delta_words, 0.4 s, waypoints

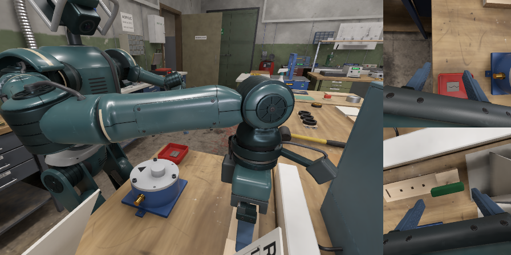R 96 272 224, 2 100 -2, -35 -2 -94, 96. L -3 311 697, 34 91 -23, -55 -1 -84, 66. Base. Camera 443, 0 40 91, 100 0 0

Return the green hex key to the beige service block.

R left 35 up 42 away 16 tipnear 6 tipright 15 L right 0 B500500500
